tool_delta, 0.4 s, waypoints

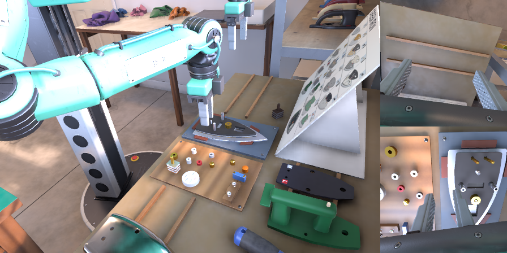R 4 364 541, 0 100 0, 34 0 94, 27. L 128 267 827, -1 100 0, 48 0 88, 91. Base. Camera 1254, -6 58 81, 99 11 0

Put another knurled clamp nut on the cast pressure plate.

R537456498500500412500 L500500500 B500500500
